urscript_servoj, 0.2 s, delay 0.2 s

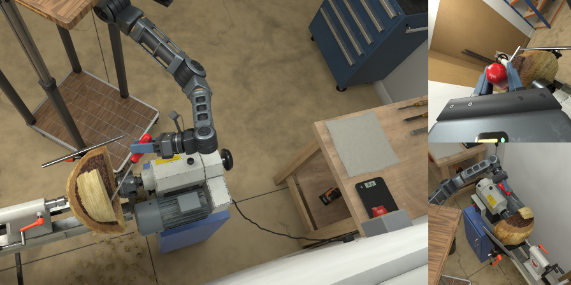R joints 6 77 54 65 44 96 114, 705 -454 1378, -84 -48 -27, -15 67 -72, 32. Torso joints 493. Camera 977 -787 2394, -6 42 -91, 88 45 15
servoj([0.1096, 1.3479, 0.9471, 1.1370, 0.7599, 1.6781, 1.9971])
rq_move(169)
set_torso([0.493])

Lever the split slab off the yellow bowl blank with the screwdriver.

servoj([0.2067, 1.4621, 0.9685, 0.9549, 0.7383, 1.7539, 1.9253])
rq_move(255)
set_torso([0.494])
